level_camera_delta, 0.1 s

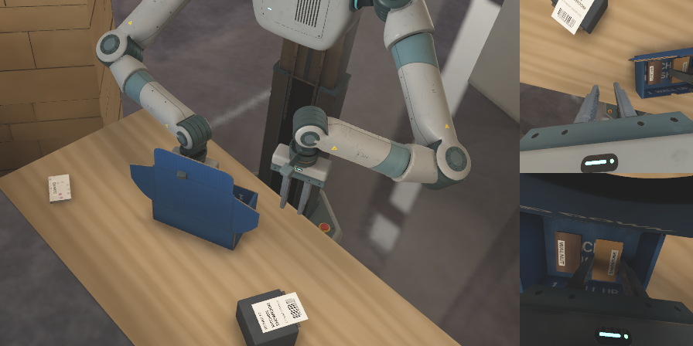R -63 1219 1032, 0 100 0, -93 0 37, 55. L 188 1053 896, 0 100 0, -93 0 37, 34. Base. Camera 1262, 7 72 69, 99 -10 0

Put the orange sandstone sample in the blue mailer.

R500523500499500500490 L500500500 B500500500
